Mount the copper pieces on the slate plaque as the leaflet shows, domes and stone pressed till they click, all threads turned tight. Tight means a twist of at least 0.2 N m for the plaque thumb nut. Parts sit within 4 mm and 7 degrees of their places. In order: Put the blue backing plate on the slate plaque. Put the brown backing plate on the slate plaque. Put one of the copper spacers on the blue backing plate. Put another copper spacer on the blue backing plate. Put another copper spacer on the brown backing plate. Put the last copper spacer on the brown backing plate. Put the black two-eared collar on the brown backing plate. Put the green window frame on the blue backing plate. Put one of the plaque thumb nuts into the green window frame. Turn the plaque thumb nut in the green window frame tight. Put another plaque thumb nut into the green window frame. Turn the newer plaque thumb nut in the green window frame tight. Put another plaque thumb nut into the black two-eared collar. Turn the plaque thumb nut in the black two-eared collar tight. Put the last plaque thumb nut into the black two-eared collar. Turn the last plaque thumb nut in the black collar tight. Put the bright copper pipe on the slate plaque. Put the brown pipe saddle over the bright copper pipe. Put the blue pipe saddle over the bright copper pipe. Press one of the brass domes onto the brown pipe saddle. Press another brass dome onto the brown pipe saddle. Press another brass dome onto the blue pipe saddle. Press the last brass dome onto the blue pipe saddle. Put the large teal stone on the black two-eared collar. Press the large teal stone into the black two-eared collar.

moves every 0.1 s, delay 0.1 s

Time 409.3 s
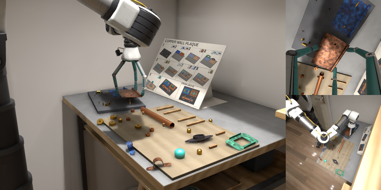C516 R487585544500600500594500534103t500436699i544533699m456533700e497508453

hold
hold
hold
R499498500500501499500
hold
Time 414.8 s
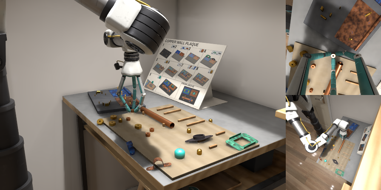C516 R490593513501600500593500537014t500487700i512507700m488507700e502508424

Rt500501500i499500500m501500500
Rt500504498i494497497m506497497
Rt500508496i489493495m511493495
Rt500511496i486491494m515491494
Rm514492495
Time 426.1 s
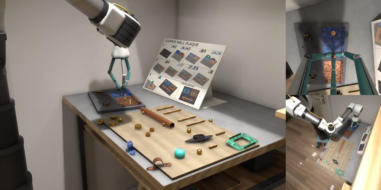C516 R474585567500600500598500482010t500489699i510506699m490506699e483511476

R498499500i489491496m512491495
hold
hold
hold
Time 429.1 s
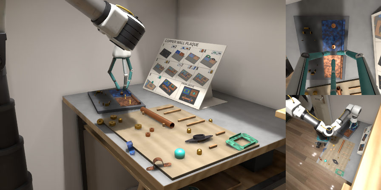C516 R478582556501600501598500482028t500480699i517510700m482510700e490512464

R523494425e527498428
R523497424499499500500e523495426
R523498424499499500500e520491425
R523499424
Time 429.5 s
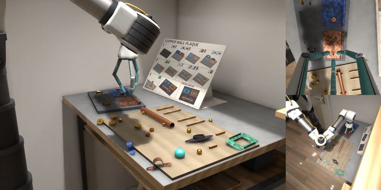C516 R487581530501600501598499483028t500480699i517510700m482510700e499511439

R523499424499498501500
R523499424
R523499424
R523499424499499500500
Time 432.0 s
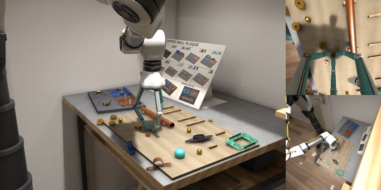C516 R509593466500600500599500486017t500486699i512507700m486508699e499487382

Rt500505500i495497500m504497500
Rt500501500i499500500m505498500
R499499500t500504499i495497498m505497498
Rt500508496i489493495m510494495
Rt500508497
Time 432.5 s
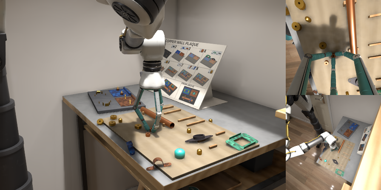C516 R509593466500600500599500486012t500488700i511506700m489506700e499487382

Rm509495496
R499492500
R498482501
R495472511
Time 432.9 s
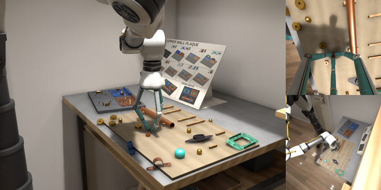C516 R509592466500600500599500486011t500489699i510506700m489506699e499487382

R489467528
R484470547500501500500
R479478563e510531547
R476487571e509537559
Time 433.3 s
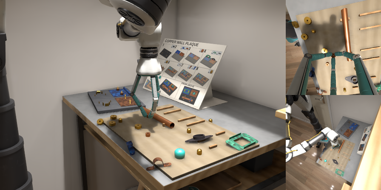C516 R504582479500600500599500485011t500489699i510506700m489506699e502492390

R474493575500501500500e506538566
R474496575e502536570
R473498575500502499500e498532572
R473498575e494527573
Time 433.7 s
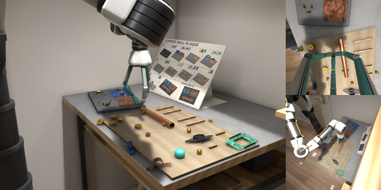C516 R497581501500600500599500484011t500489699i510506700m489506699e503502408

R473498576e491521573
R474498576501501500500e488516573
R474499575501501500500e485512573
R475501572e482508569
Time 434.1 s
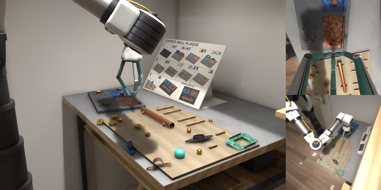C516 R488581527500600499598500483011t500489699i510506700m489506699e500510434

R476502567501501499500
R480505554i489492495
R486509537t500509497i488492494m511495496
R492510520t500508497i489493495m509496497
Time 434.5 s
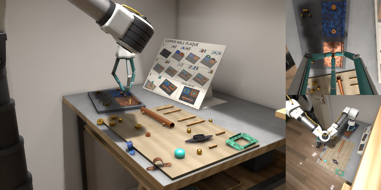C516 R480583550500600499598500481011t500489699i510505699m489506699e492513459

R496507509t500507498i490494496
hold
Ri490493496m508495497
hold
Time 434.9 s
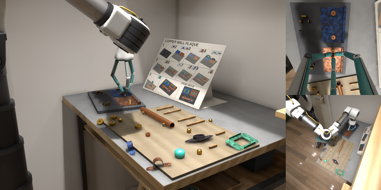C516 R480585552500600500598500481011t500488699i510506699m489506699e490513461

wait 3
R498500499
R498502499
R499504500
R499505500
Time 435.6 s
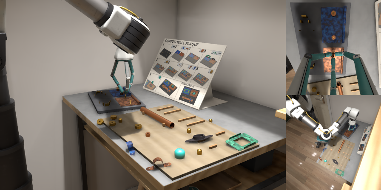C516 R479585552500600500598500481011t500488699i510505699m489506699e490514461

R499505500
R498506500
R499506500
R499506500
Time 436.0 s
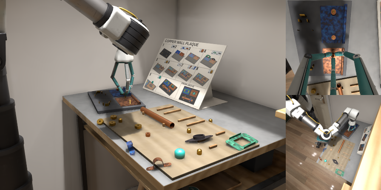C516 R479588552500600500598500481011t500488699i510505699m489506699e489515461

R499505500t500506498i492495497m506497498
R498505500t500502499i497498499m502499499
R498505500t500499500i501500500m499500500
R498504500t500499500i501501500m499501500
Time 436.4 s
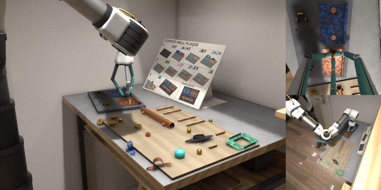C516 R480590552500600500598500481012t500488699i511506699m489506699e489515461

Rt500498500i502501500m499501500
Rt500497500i502501500m498501500
Rt500494500i505503500m495503500
Rt500494500i505503500
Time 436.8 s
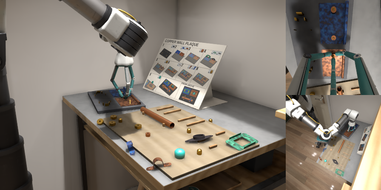C516 R479591552500600500598500481016t500486699i513507700m487507699e489516461

hold
hold
hold
R499489499
R500479495i499499500m501500500
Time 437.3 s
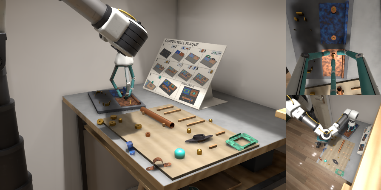C516 R479591552500600500598500481028t500480699i518510700m483510699e489516461

R505472479i499500500m500500501e516490481
R509473461m500500501
R514480443499499500500m499500500
R516487433i501500500m500500499
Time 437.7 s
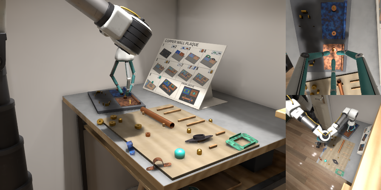C516 R482583544501600501598500481027t500480699i517510700m483510700e495513450

R517494428499499501500
R517496428e516487428
R517498427499499500500e514482427
R517498427499499500500
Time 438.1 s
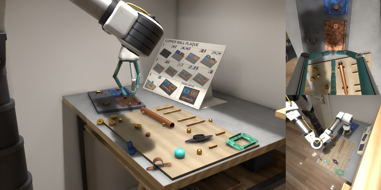C516 R488581520500600501598500483028t500480699i518510700m483510699e501509426

R517499427
R517499427499499501500
R517499427
R517499427500498500500
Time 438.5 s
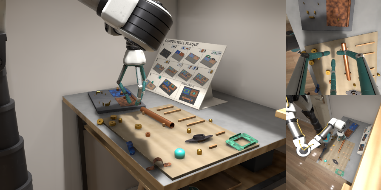C516 R494581498500600500599500483028t500480699i518510700m483510699e502503407

R517499427
R517500428
R515502434499499500500
R513505442
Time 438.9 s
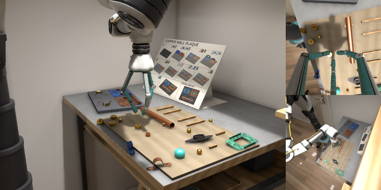C516 R501581473500600501599500485028t500480699i518510700m483510699e501488384

R509510459
R505513475
R502510489
R500505496
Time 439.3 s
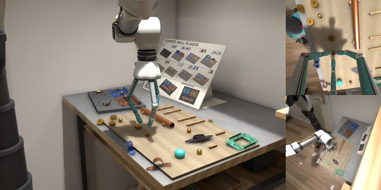C516 R505584457500600500599500486028t500480699i518510700m483510699e498476374

hold
hold
hold
R499505500
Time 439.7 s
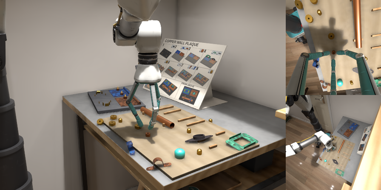C516 R505586456500600500599500486028t500480699i518510700m483510699e498476373

R499511501
R499516501
R499516501
R499513501
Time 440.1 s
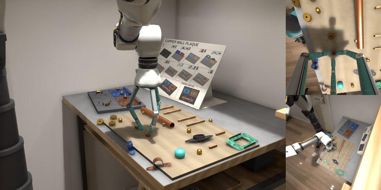C516 R505590457500600499599500486028t500480699i518510700m483510699e497479374

R499509500t500502500i497499500m502499500
R499505499t500504500i495498500m503498500
R499503500t500504500m503498500
R499501500t500504500i496497500m503498500
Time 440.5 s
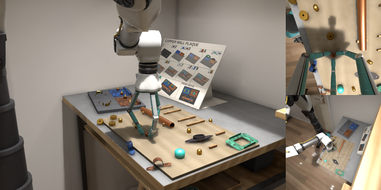C516 R505593456500600500599500486020t500483699i513508700m485508699e497481375

Rt500504500i496497500m503498500
Rt500504500i496497500m503498500
Rt500504500i496498500m503498500
Rt500499500i499500500m504498500
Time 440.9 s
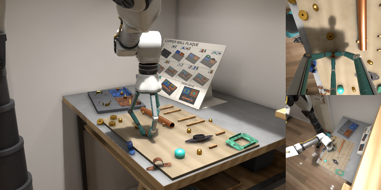C516 R505593457500600500599500486013t500487700i510506700m488507699e497481375

Rt500502499i496498498m503499499
Rt500507498i491495496m507496497
Rt500512496i486492494m511494495
R498493501m512493495
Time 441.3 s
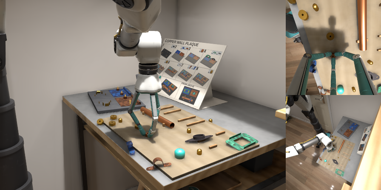C516 R505593456500600500599500486011t500488699i509506699m489506699e497481375

R498482501i488491495m512492495
R496471512i488490495
R492466529e507501511
R487469550
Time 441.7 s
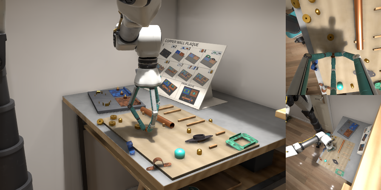C516 R505586460500600500599500486010t500488699i508506699m490506699e498480376

R483478565500501500500
R481487574
R481494578500502500500
R480497579
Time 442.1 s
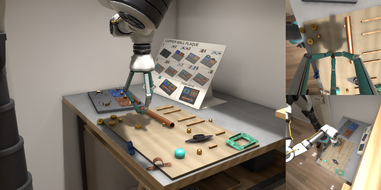C516 R499581483500600500599500485010t500488699i508506699m490506699e502495393

R480498579500502500500e503538573
R479498579e500531575
R480498579500502499500i489490495e497525576
R480500575
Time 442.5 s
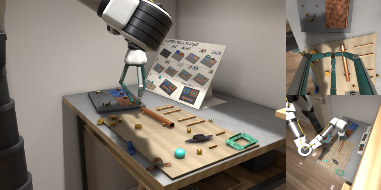C516 R492581510499600499598501483010t500488699i508505699m490506699e502507420

R482502570
R484506557
R489510539
R493510522
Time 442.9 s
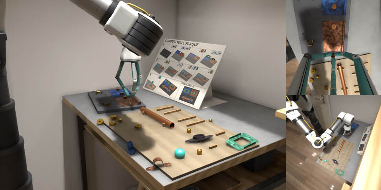C516 R487583531500600499598500482010t500488699i509505699m490506699e498512441

hold
Ri489490495m511491496
R499500500
R499499500501500500500
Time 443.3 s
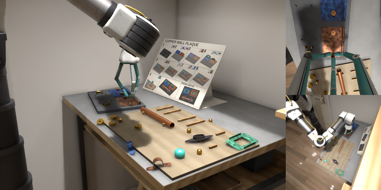C516 R486585533500600499598500482010t500487699i509505699m490506699e497513443

hold
hold
hold
R499500500
R499501501
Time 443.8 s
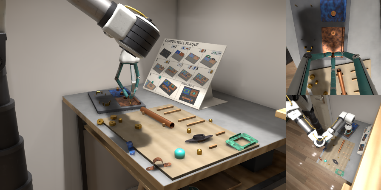C516 R486585533500600500598500482010t500487699i509505699m490505699e497513442

R499503501
R499504500
R499505500
R499505500
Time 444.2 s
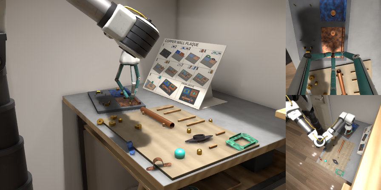C516 R487586533500600500598500482010t500487699i509505699m490505699e496514442

R499506500
R498506500i490490495m510491495
R498506500
R499506500t500508497i492492496m508494496
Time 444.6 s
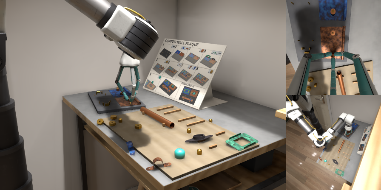C516 R487589533500600500598500482010t500487699i509504699m490505699e496515442

R499506500t500503499i497498499m503498499
R499506500t500499500i500501500m500501500
Ri501501500m499501500
Rt500498500i502501500m498501500
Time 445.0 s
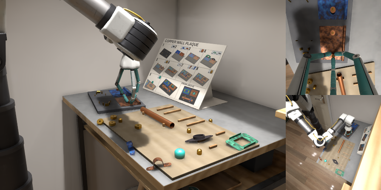C516 R487591533500600500598500482013t500485699i510506699m489506699e495515442

Rt500498500i502501500m498501500
Rt500494500i506503500m495503500
Rt500495500i506504500m495503500
Rt500497500
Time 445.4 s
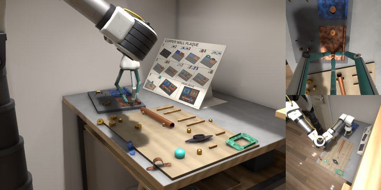C516 R487591534500600500598500482022t500481699i514508699m485508699e495515442

hold
Ri501501500
R499493499
R499484499
R505475490499501499500t500494500i505503500m495503500e510488492
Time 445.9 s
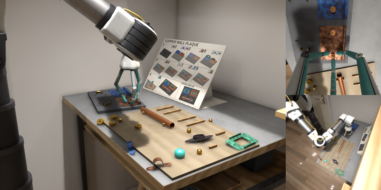C516 R487591533500600500598500482028t500480699i517510700m483510699e495515442

R516472475497501498500t500489500i510505500m490506500e515483480
R527476459496501497500i509505500e517481467
R534483447495501497500e516481457
R538490441494501497500e514481452
